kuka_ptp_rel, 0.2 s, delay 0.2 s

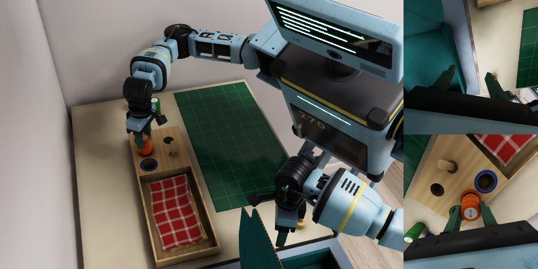R joints 98 74 -68 105 85 -93 97, 465 -438 86, 0 0 -100, 92 38 0, 40. L joints 120 31 -87 111 91 -93 -154, 452 97 129, 1 -1 -100, -81 -59 0, 69. Torso joints 382. Base. Camera 1044 388 1066, -52 -50 -69, -70 71 1

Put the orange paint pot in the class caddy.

R: PTP_REL {A1 -1.47, A2 -0.08, A3 -0.51, A4 -0.05, A5 -0.88, A6 1.74, A7 0.06}
R: GRIP(30.5)
